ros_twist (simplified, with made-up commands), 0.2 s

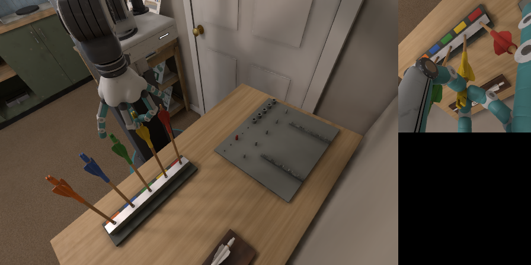R 493 -230 355, 0 -1 -100, 100 -6 0, 6, tips 0 -11 131, 99 -32 140, 6 9 131, -7 11 132, -89 -29 145. Base. Camera 889 -357 718, -50 41 -76, 72 68 -11

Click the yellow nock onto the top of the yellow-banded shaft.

twist: {linear: {x: -0.003, y: 0.000, z: 0.016}, angular: {x: -0.04, y: 0.01, z: 0.00}}
gripper: {position: 0.000}
thumb: {thumb_x: 0.000, thumb_y: 0.000, thumb_z: 0.000}
index: {index_x: 0.000, index_y: 0.000, index_z: 0.000}
middle: {middle_x: 0.000, middle_y: 0.000, middle_z: 0.000}
ring: {ring_x: 0.000, ring_y: 0.000, ring_z: 0.000}
little: {little_x: 0.000, little_y: 0.000, little_z: 0.000}
cmd_vel: {linear: {x: 0.000, y: 0.000}, angular: {z: 0.00}}
